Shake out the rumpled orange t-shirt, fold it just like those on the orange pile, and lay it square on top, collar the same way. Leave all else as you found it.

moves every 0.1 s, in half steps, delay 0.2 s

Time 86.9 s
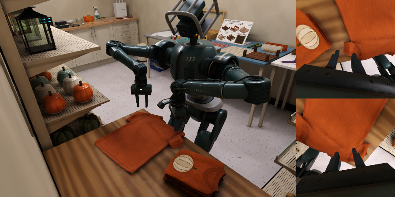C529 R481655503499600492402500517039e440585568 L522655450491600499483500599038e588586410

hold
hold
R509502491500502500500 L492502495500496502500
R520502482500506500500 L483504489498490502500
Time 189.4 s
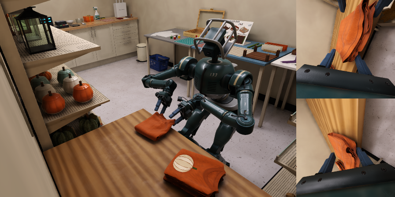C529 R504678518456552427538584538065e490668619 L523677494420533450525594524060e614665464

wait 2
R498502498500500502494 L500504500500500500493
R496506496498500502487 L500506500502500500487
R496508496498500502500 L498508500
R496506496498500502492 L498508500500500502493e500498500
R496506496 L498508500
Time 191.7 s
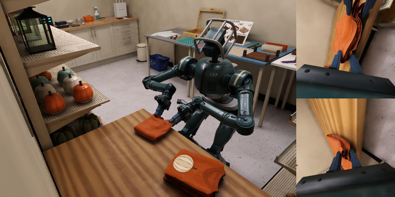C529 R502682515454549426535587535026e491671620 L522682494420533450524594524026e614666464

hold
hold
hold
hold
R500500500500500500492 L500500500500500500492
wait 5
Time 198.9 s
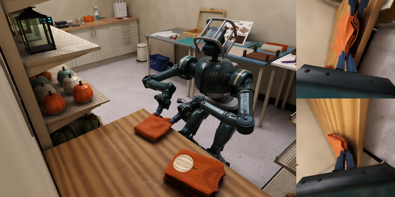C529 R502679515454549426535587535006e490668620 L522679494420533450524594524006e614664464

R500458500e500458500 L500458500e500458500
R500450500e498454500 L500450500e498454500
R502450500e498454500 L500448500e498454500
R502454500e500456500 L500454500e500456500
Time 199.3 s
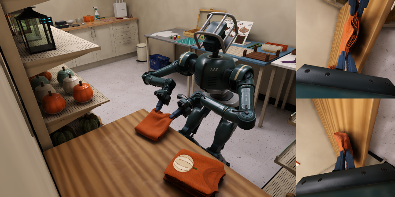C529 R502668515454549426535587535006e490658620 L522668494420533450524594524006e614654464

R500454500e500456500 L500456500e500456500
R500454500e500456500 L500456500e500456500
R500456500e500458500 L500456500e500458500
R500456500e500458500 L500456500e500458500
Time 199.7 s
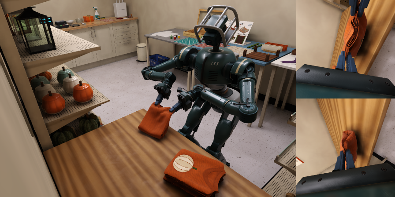C529 R502658515454549426535587535006e490648619 L522658494420533450524594524006e614644464

R500460500e500458502 L500460500e500460500
R500460500e500458502 L500458500e500458500
R500458500e500458502 L500458500e500458500
R500456500e500458500 L500456500e500456500
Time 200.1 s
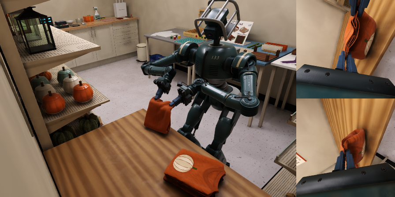C529 R502648515454549426535587535006e490639619 L522648494420533450524594524006e614635464

R500454500e500456500 L500456500e500456500
R500456500e500456500 L500456500e500458500
R500456500e500456500 L500456500e500456500
R500458500e500458502 L500458500e500456500
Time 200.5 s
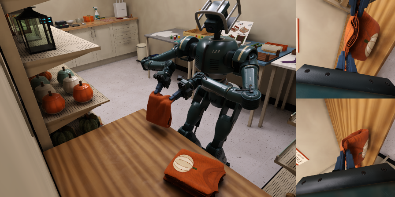C529 R502638515454549426535587535006e490629619 L522638494420533450524594524006e614625464

R500458500e500458502 L500458500e500456500
R500460500e500458502 L500460500e500458500
R500456500e500456500 L500456500e500458500
R500456500e500456500 L500456500e500458500
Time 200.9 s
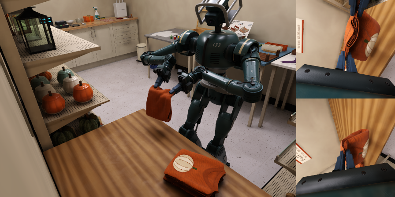C529 R502629515454549426535587535006e490619619 L522629494420533450524594524006e614615464

R500456500e500456500 L500456502e500458500
R500458500e500458502 L500458502e500458500
R500456500e500456502 L500456500e500456500
R500456500e500456502 L500456500e502456500
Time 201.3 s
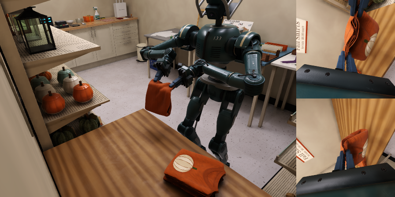C529 R502619515454549426535587535006e490610619 L522619494420533450524594524006e614606464

R500460500e500458502 L500460500e502456500
R500468500e502462504 L500468500e502460500
R500476500e500470502 L500476498e502470500
R500486500e500482502 L500484500e500484498
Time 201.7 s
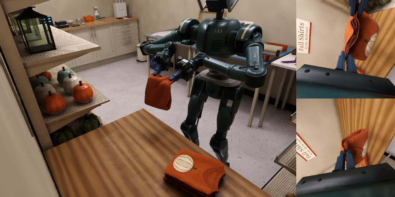C529 R502611515454549426535587535006e491600620 L521611494420533450524594524006e614596464

R498492500 L500490500
hold
R500498500
hold
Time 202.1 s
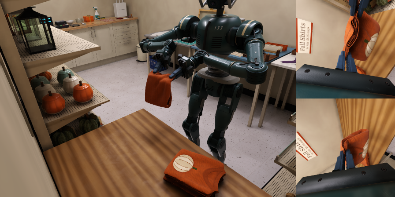C529 R502610515454549426535587535006e490598620 L522610494420533450524594524006e614594464

hold
hold
hold
hold
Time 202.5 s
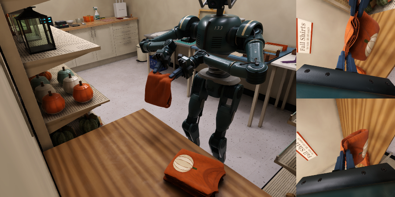C529 R502610515454549426535587535006e490598620 L522609494420533450524594524006e614594464

hold
hold
hold
B502500502
B509501511
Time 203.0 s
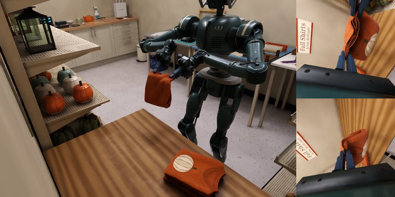C529 R502610515454549426535587535006e490598620 L522609494420533450524594524006e614594464

B521504525
B534506540
B544508552
B551510561
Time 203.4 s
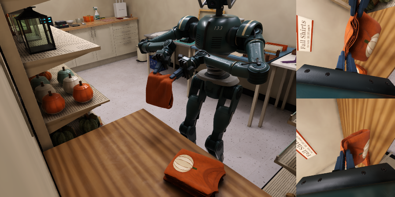C529 R502609505458548423533587537006e483598604 L523609485423533446523594525006e617594458

B556512567
B559513571
B558512569
B556511567
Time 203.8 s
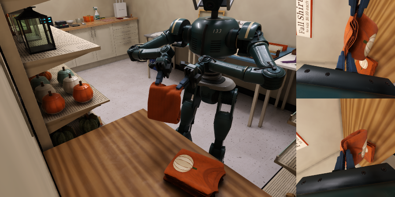C529 R506610461476549416525587543006e467598558 L531609445436534430517594530006e629594442

B549510560
B542509551
B532506539
B521504525
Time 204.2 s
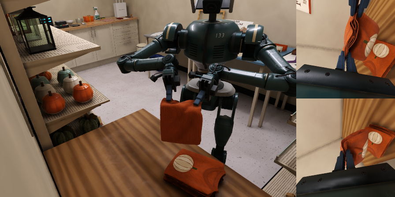C529 R517610428490549413517587547006e462598513 L544610417449534421512594532006e642594430

B509501511
hold
hold
hold
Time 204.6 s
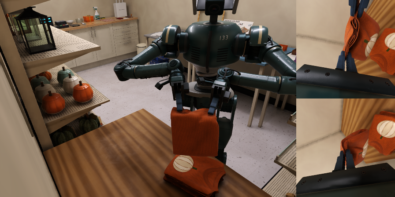C529 R522610416496549413514587548006e462598502 L550609407454533418509594533006e646594427

hold
hold
hold
hold
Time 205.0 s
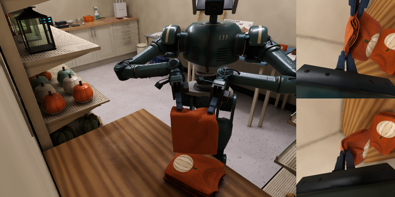C529 R522610417496549413514587548006e461598503 L550609408454533418509594533006e645594427

hold
hold
hold
hold
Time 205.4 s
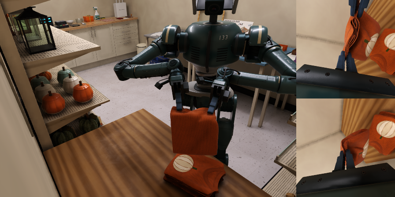C529 R522610417496549413514587548006e461598503 L550609408454533418509594533006e645594427

hold
hold
hold
hold
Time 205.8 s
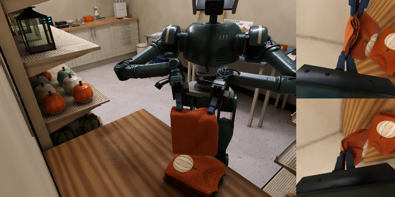C529 R522610417496549413514587548006e461598502 L550609408454533418509594533006e645594427

hold
hold
hold
hold
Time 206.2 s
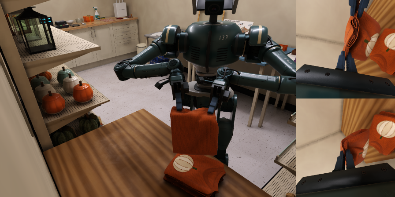C529 R522610417496549413514587548006e461598502 L550609408454533418509594533006e645594427

hold
hold
hold
B500500501
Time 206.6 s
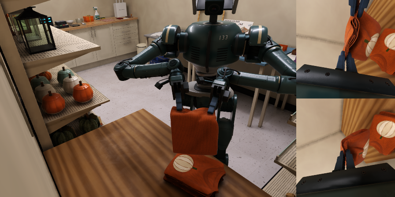C529 R522610417496549413514587548006e461598502 L550609408454533418509594533006e645594427

B502500503
B505500505
B507501507
B508501509
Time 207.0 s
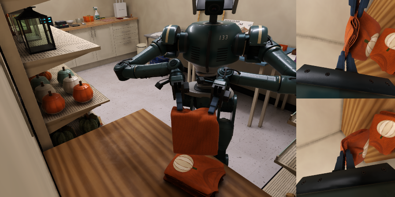C529 R523609415497549413513587548006e461598501 L551609406455533417509594533006e646594427

B509501510
B509501511
B509501511
B509501511
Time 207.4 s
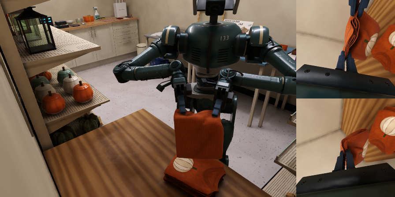C529 R526610410499549413512587548006e462598493 L554609402458533416508594533006e648594425

B509501509
B507501508
B505500506
B503500504
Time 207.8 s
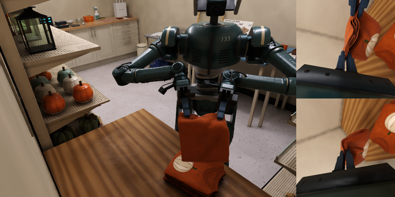C529 R529610404502549413510587549006e462598486 L557609397460533415507594533006e651594423

hold
hold
hold
hold
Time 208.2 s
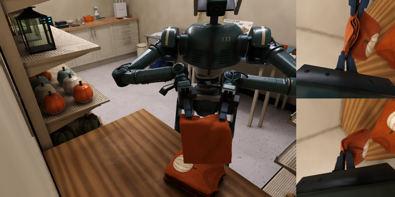C529 R529610403503549413510587549006e462598484 L557609397461533414507594533006e651594423

hold
hold
hold
hold
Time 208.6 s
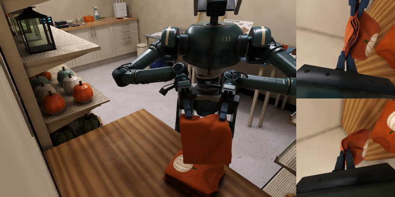C529 R529610403503549413510587549006e462598484 L557609397461533414507594533006e651594423

hold
hold
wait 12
B501502499
B502503497
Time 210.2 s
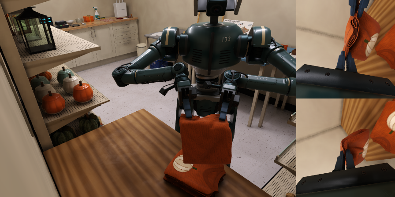C529 R529610403503549413510587549006e462598484 L557609397461533414507594533006e651594423

B503504496
B504505495
B504506495
B505506494
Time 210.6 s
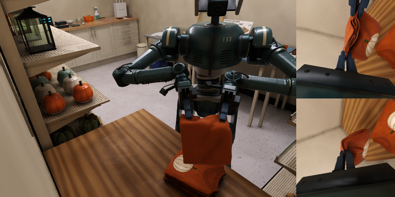C529 R529610402502549413511587548006e463598484 L557609395460533415507594533006e651594421

B505507493
B505508493
B506508493
B506508492
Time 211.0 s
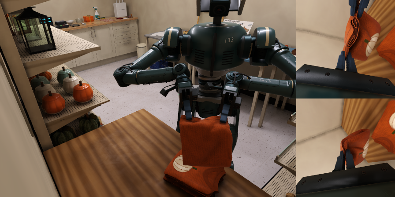C529 R529610400500549413512587548006e464598483 L557609392458533416508594533006e652594416

B506508492
B506508493
B505508493
B505507493
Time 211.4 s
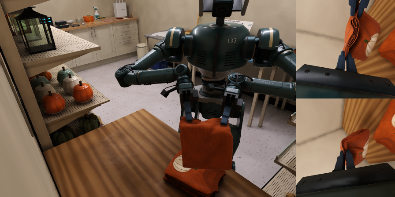C529 R529610398498549413513587548006e466598482 L557609390456533417509594533006e652594411

B505506494
B504505495
B503505496
B502504497
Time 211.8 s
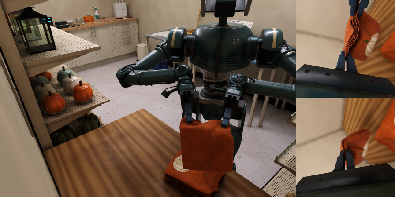C529 R528610396496549413514587548006e467598482 L556609387454533418509594533006e652594407

B502502498
hold
hold
hold
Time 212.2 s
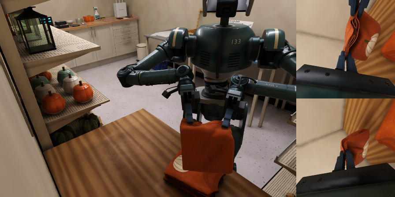C529 R528610395496549413514587548006e468598481 L556609386454533418510594533006e652594405

hold
hold
hold
hold
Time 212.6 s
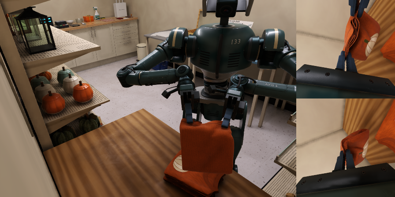C529 R528610395496549413514587548006e468598481 L556609386454533418510594533006e652594405

hold
hold
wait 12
R498500500504498500500 L498500504504498500500
R496502502508494499500 L497502508510494499500
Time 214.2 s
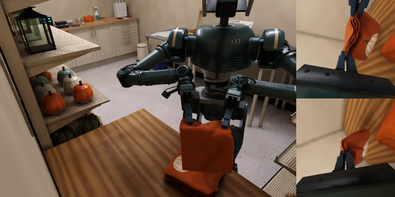C529 R528610395496549413514587548006e468598481 L556609386454533418510594533006e652594405

R492504503512490499500 L495504514514490497500
R490504503516486499500 L493504517518488497500
R488502503520484498500 L490506521522484498500
R488504503520484498500 L490506521524484496500
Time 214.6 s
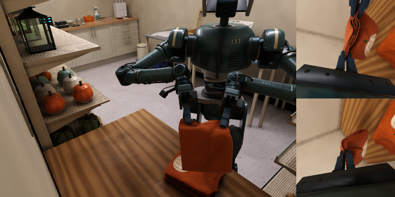C529 R526610396503558418510581558006e466595483 L555610390461544419508589545006e646594404

R488504503522484498500 L490506523524484496500
R488504505522484498500 L492506523524484496500
R488504505520484498500 L490506523524484498500
R488504505520484500500 L488506523524484500500
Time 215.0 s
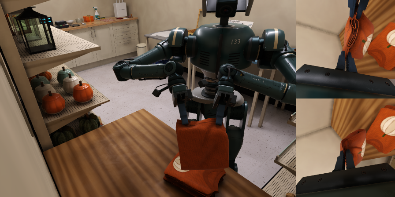C529 R524611397513569429505571570006e463590485 L553611394471558424505580560006e635596404

R488504505522484502500 L488506523524484500500e462492501
R490504505522484504500 L490506523524482502500e466482499
R490504503520482504500 L488506523524482504500e468476499
R490504503520482504500 L488506523524482504500e472478500
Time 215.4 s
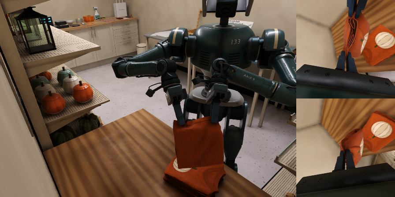C529 R521612398520579442495560580006e463587485 L550613399480571433496568573006e626594405

R490504505520482502500 L488506523524484502500e476482500
R492504505520482504500 L488506523524484502500e478482500
R490504505520482506500 L486506523524482506500e480482500
R490504505519482508500 L486506523523482508500e484484501
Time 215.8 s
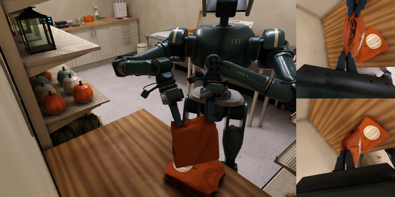C529 R519613399525587458482547587006e464584482 L547614404487582444484554583006e620590405

R492504505517482507500 L484506523521482508500e486484501
R492506505517482507500 L484506525521482508500e486482501
R490506505517482509500 L484506525521482508500e488486501
R490504505517482509500 L484506525521480510500e490488501
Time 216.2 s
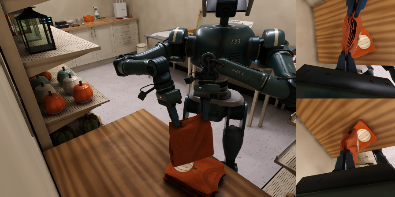C529 R517614400525593474468533589006e467582477 L544615410489590457469538587006e617586405

R491504507517480509500 L484506525521480510500e494486500
R491506507515480509500 L484506525519480512500e494484500
R492506505515480511500 L482506525519480512500e496488500
R494504505515480513500 L482506525519480512500e498494500
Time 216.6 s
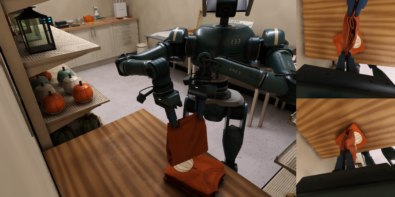C529 R515615401521597490453519586006e470579472 L540617415487594469453522586006e615583405

R494504505513480513500 L482506523517480513500e496502502
R491506507513480511500 L480506524517480513500
R491506509513478511500 L478506526517480513500
R493504509511478513500 L478506526513478513500
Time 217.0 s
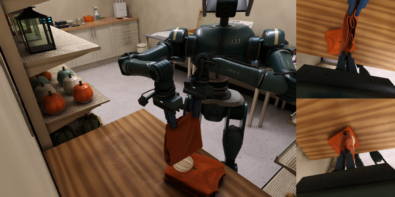C529 R513616403512599505438504578006e474577467 L535618421481596481438503578006e614583406

R495504508509476513500e511476487 L478506526511476513500
R493506509509476511500e509468493 L478506526511476513500
R493504509507478511500e506470495 L478508524511478513500
R493504507507480511500e506476497 L480508520509480513500
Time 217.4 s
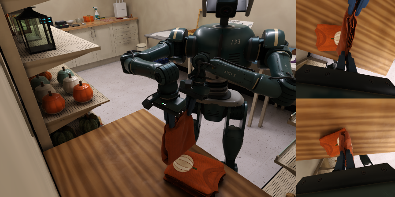C529 R511617405502599513425492566006e477573464 L530620427475596485425490565006e611588407

R496504506505484508500e506482497 L485506517507484511500
R498504504503488506500 L489502511505488506500
L493500507
hold
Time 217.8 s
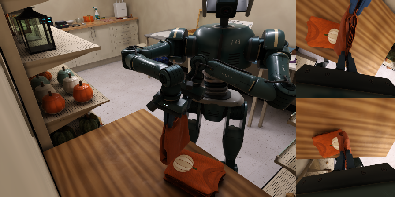C529 R510618406495599516419486557006e478569463 L527621430471595487419483557006e609591409

hold
R500500500
hold
hold
